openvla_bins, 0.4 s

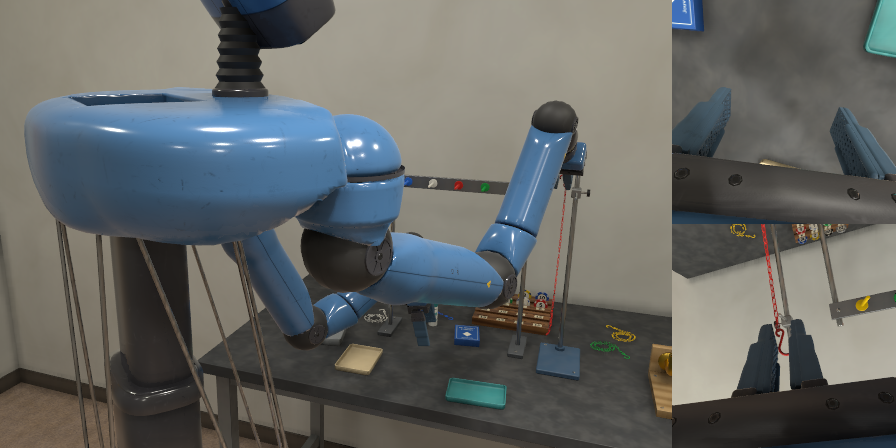R 474 -90 1298, 36 42 83, -88 -13 45, 15. L 224 259 1527, 22 91 36, -28 41 -87, 94. Base. Camera 742, 0 -97 -26

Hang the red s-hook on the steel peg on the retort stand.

128 128 128 128 128 128 35 128 128 128 128 128 128 255 154 99 136
